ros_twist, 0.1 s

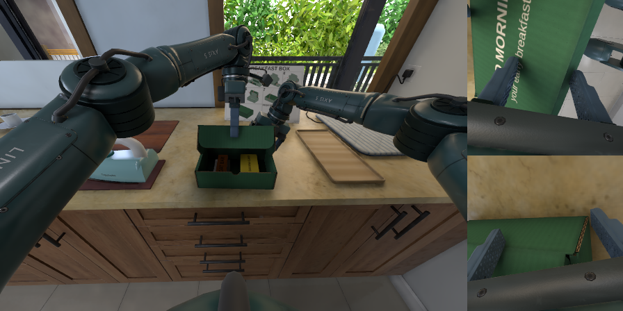R 601 -88 952, 1 39 -92, -3 -92 -39, 100. L 514 -2 1065, -30 1 -95, -95 2 30, 61. Base. Head 0 36. Camera 116 0 1266, 81 0 -59, 0 -100 0

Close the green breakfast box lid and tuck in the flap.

right_twist: {linear: {x: 0.000, y: 0.000, z: 0.000}, angular: {x: 0.00, y: 0.00, z: 0.00}}
right_gripper: {position: 0.100}
left_twist: {linear: {x: 0.000, y: 0.000, z: 0.000}, angular: {x: 0.00, y: 0.00, z: 0.00}}
left_gripper: {position: 0.060}
cmd_vel: {linear: {x: 0.000, y: 0.000}, angular: {z: 0.00}}
head: {pan: 0.00, tilt: 0.00}
